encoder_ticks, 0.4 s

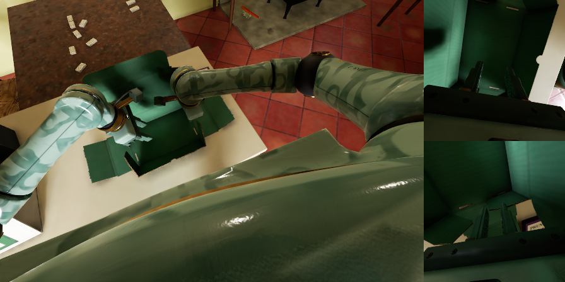R joints 56 24 -83 97 67 -94 9, 452 -76 73, 28 2 -96, 96 5 28, 22. L joints 42 32 -59 109 82 -98 4, 407 81 117, 9 -31 -95, -99 -7 -7, 41. Torso joints 395. Base. Camera 99 -21 628, 36 -14 -92, -38 -93 0
2685,2327,1108,3151,2813,974,2155,22,2524,2408,1378,3283,2986,931,2095,41,395,0,0,2048

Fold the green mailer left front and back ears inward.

2679,2321,1105,3126,2818,986,2138,22,2571,2511,1288,3408,3046,744,2274,33,395,0,0,2048
